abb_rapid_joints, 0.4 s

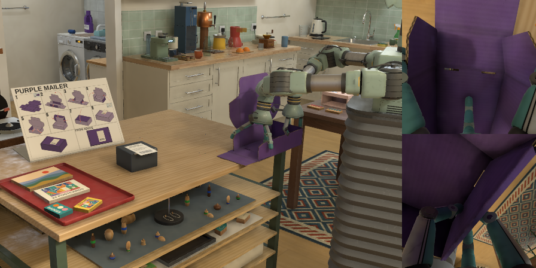R joints 89 34 -111 107 -121 83 -21, 455 -155 917, 0 0 -100, -31 -95 0, 4, tips 0 -20 143, 3 1 148, -7 1 146. L joints 86 10 -106 77 -128 100 56, 544 65 923, 5 21 -98, 95 29 11, 142, tips 0 107 128, 93 -54 130, -56 -33 148. Torso joints 444. Base. Camera -51 1967 1587, 39 -87 -30, -91 -42 3
T_ROB_R: MoveAbsJ [89.5,33.6,-111.4,107.3,-120.8,82.5,-20.7], vmax, fine, tool0;
T_ROB_R: g_MoveTo 4.3;
T_ROB_R: Set_thumb [0.0,-20.3,143.4];
T_ROB_R: Set_index [3.4,0.6,147.9];
T_ROB_R: Set_middle [-6.7,0.8,145.9];
T_ROB_L: MoveAbsJ [85.9,10.2,-105.7,77.3,-128.2,99.8,55.8], vmax, fine, tool0;
T_ROB_L: g_MoveTo 142.1;
T_ROB_L: Set_thumb [0.0,107.3,127.8];
T_ROB_L: Set_index [92.8,-54.1,130.4];
T_ROB_L: Set_middle [-56.3,-32.8,148.4];
Set_torso [443.7];
Set_base [0.0,0.0,0.0];

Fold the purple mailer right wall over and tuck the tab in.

T_ROB_R: MoveAbsJ [88.2,33.0,-111.5,105.9,-121.3,81.5,-20.8], vmax, fine, tool0;
T_ROB_R: g_MoveTo 16.6;
T_ROB_R: Set_thumb [0.0,-16.7,141.9];
T_ROB_R: Set_index [-16.9,-10.1,133.4];
T_ROB_R: Set_middle [11.0,-6.8,135.2];
T_ROB_L: MoveAbsJ [85.0,8.1,-108.4,75.0,-129.5,100.7,56.0], vmax, fine, tool0;
T_ROB_L: Set_thumb [0.0,107.0,128.3];
T_ROB_L: Set_index [98.8,-58.0,123.7];
T_ROB_L: Set_middle [-52.0,-29.1,150.7];
Set_base [0.0,-0.1,0.0];
